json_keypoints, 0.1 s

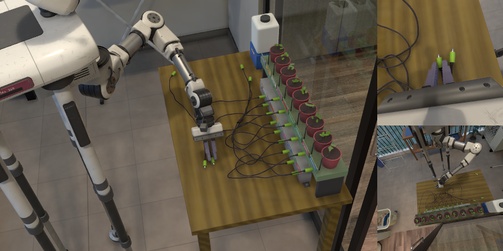R 525 -246 17, -18 -55 -82, -95 30 1, 12. Base. Camera 37 -1233 1335, 27 64 -72, 88 -47 -10
{"arm": {"points": [546.2, -180.0, 114.7, 540.1, -250.7, 16.7, 509.9, -241.3, 16.8]}, "base": [0.0, 0.0, 0.000]}

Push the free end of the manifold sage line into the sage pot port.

{"arm": {"points": [545.7, -179.4, 118.7, 534.5, -248.6, 20.7, 514.9, -242.5, 20.8]}}
